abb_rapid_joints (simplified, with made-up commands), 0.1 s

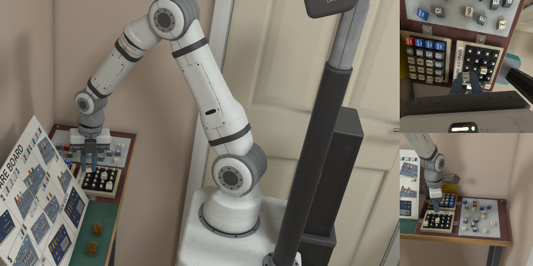R joints 19 29 120 0 31 51, 486 -146 60, 1 0 -100, -94 -35 0, 17. Torso joints 535. Base. Camera 120 1109 977, 4 -86 -51, -98 -12 13
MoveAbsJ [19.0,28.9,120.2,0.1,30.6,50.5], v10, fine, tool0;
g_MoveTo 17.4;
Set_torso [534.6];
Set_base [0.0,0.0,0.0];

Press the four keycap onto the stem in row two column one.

MoveAbsJ [16.9,27.1,125.0,0.8,27.8,63.5], v300, fine, tool0;
g_MoveTo 0.0;
Set_base [0.2,0.0,0.0];
